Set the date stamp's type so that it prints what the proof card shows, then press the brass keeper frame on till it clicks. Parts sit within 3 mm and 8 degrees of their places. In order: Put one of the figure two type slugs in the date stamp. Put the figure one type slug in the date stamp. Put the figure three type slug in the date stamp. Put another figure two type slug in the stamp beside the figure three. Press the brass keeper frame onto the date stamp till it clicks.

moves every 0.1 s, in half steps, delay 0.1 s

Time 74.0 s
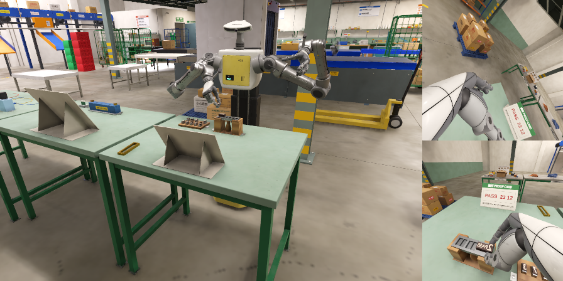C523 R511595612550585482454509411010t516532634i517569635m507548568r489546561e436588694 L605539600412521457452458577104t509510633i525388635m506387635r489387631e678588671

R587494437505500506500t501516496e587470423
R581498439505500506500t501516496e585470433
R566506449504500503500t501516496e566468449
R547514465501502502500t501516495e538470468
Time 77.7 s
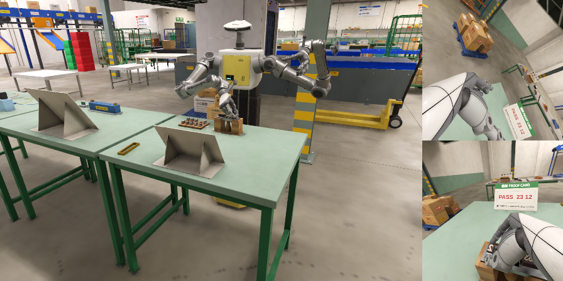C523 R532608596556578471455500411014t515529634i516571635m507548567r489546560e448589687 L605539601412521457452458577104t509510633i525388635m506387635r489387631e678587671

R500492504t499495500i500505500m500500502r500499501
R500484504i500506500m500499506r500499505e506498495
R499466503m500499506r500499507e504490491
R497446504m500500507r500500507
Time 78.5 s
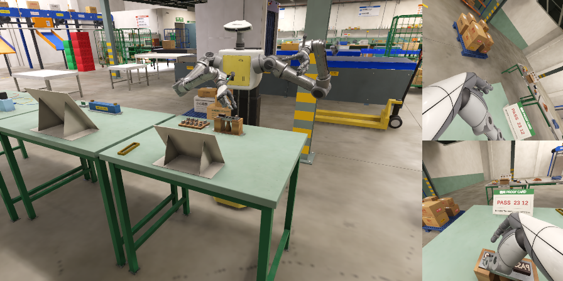C523 R527596600556577471454500411022t514524634i517577635m507547579r489544570e444584687 L605539600412521457452458577104t509510633i525388635m506387635r489387631e678588671

R413498563r500500501e429512564
R412500566m500500501e428508571
R412502566e429504578
R412504566e433504585
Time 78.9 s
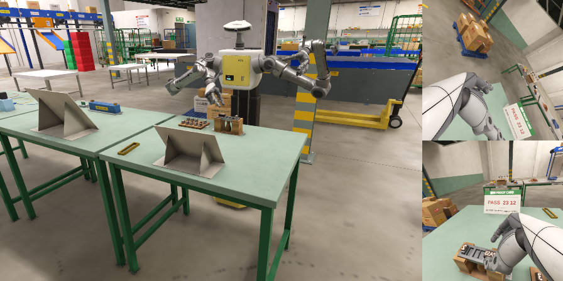C523 R506595614556577470454499411022t514524634i517578635m507547580r489543571e425586704 L605539601412521457452458577104t509510633i525388635m506387635r489387631e678588671

R412510566e435504593
R411520564e441502597
R415532562e448506602
R417540562e457506606
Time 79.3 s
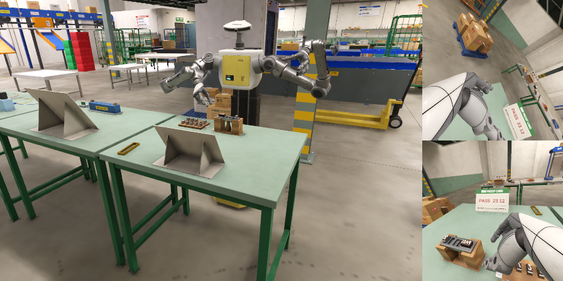C523 R488600628556577471454500411022t514524634i517578635m507547580r489543571e412586725 L605539601412521457452458577104t509510633i525388635m506387635r489387631e678588671

R419546561
R420548560
R425550555
R431550550
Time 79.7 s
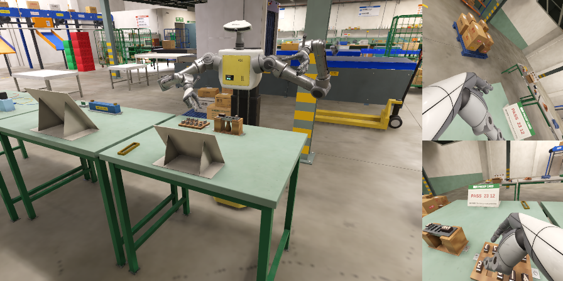C523 R471610640556578471455500411022t514524634i517578635m507547580r489543571e405586748 L605539601412521457452458577104t509510633i525388635m506387635r489387631e678588671

R450548538
R471546523
R487538511
R496528504
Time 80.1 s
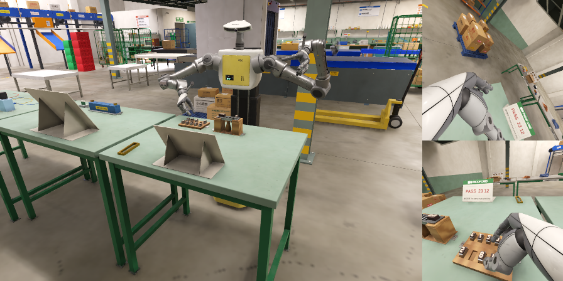C523 R463620645556577471455500411022t514524634i517578635m507547580r489543571e404587759 L605539601412521457452458577104t509510633i525388635m506387635r489387631e678588671

R499520503
R501514502
hold
R499502503
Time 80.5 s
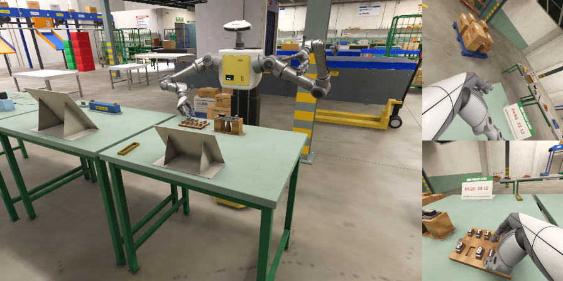C523 R463623645556577471455500411022t514524634i517578635m507547580r489543571e405588759 L605539601412521457452458577104t509510633i525388635m506387635r489387631e678588671

hold
hold
hold
R501506502
R501516502t500501500
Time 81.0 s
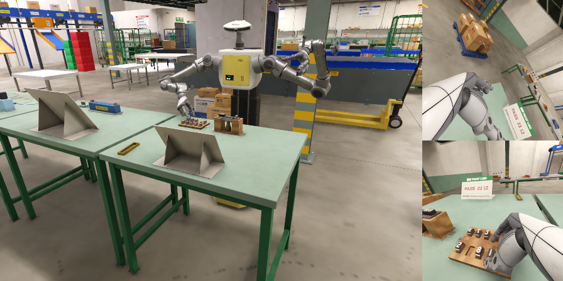C523 R463624645556578471455500411022t514524634i517578635m507547580r489543571e405589759 L605539601412521457452458577104t509510633i525388635m506387635r489387631e678588671

R499520503
R499518503t500506499i500495499m500500499r500500499
R501514502t500502500i499498500m500500501r501500500
R501510502t501504501i500496501m500500501r500500501
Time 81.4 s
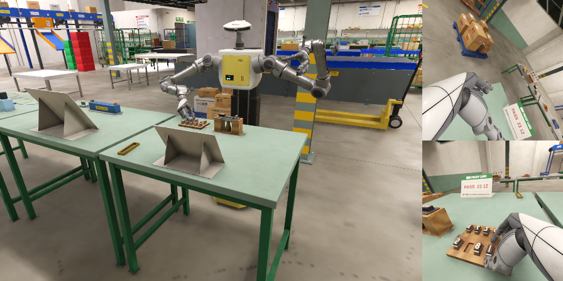C523 R463628645556577471455500411017t515528633i517575635m507547580r489543571e406590760 L605539601412521457452458577104t509510633i525388635m506387635r489387631e678588671

Rt501506501i500494501m500500501r500500501
Rt501509500i500490500
Rt500503499i500497499r500500499
Rt501508497i501492497m500500498r500500498
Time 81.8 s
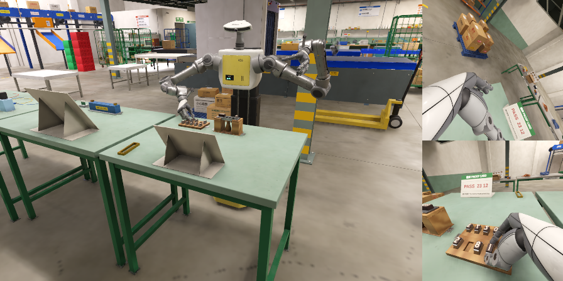C523 R463628645556577471455500411011t515531635i516570636m507547581r489543572e406591760 L605539601412521457452458577104t509510633i525388635m506387635r489387631e678588671

Rt501515495i502486495m500500496r500500497
Rt501516496i502486496r500500497
Rt500510498i501491498m500500497r500500497
R499498503t500507499i501494499m500500497r500500497
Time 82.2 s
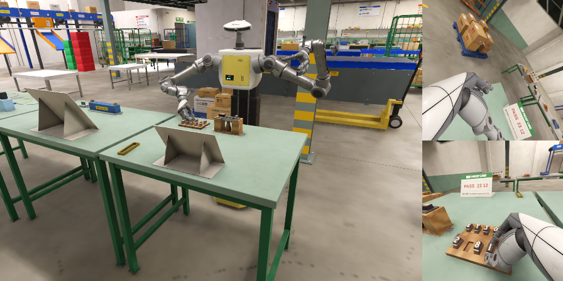C523 R463629645556577471455500411010t516532634i516570635m507547577r489543568e406591760 L605539601412521457452458577104t509510633i525388635m506387635r489387631e678588671

R499490503t500506499m500500497r500500497
R501478502t500506498m500500497r500500497
R503454501t500507498m500500497r500501497
R509434496
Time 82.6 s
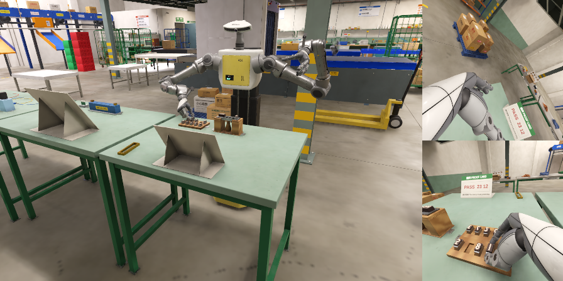C523 R464624645556577471454500411011t516532634i517570635m507547573r489544564e405589759 L605539601412521457452458577104t509510633i525388635m506387635r489387631e678588671

R529426481504498503500t500507498m500500497r500501498
R550430466506498504500t500509498i501491498m500500497r500501498
R567434451506500504500t500510497i501489497m500501497
R575438445506500504500t501512497i502488496r500501498e527498379
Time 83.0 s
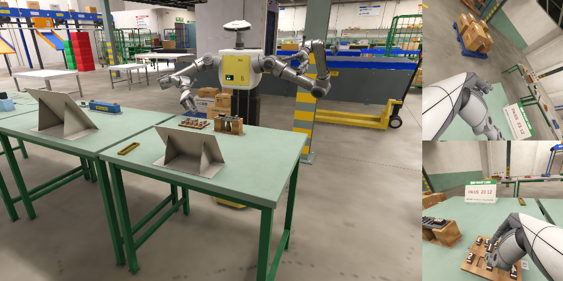C523 R473609638555579474455502411010t516532634i516570635m507548569r489545562e405585744 L605539601412521457452458577104t509510633i525388635m506387635r489387631e678588671

R578440446507500505500t500514496i502486496m500501499r500501499
R580442445507500505500t501516496i503485496
R581450444507500505500t501516495
R584460440507500505500t500516495i502484495
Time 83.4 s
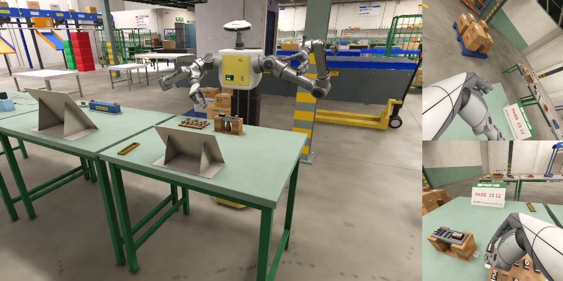C523 R490598626552583479455506411010t516533634i517569635m507548568r489546561e414581717 L605539600412521457452458577104t509510633i525388635m506387635r489387631e678588671

R588474438507500505500t501516495
R590484438505500506500t501515496e576486397
R588492438505502506500t501515496
R588496438506502504500t501515496
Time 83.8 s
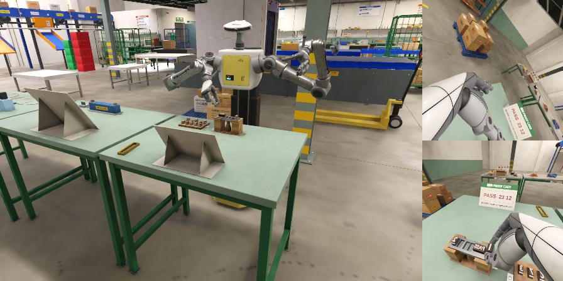C523 R509595612549586484454509412010t516532634i516569635m507548568r489546561e430576694 L605539600412521457452458577104t509510633i525388635m506387635r489387631e678588671

R584498440504500504500t501516495
R578502446504500504500t501516495
R559510457t501516495e567494455
R539518471t501516495e547510477
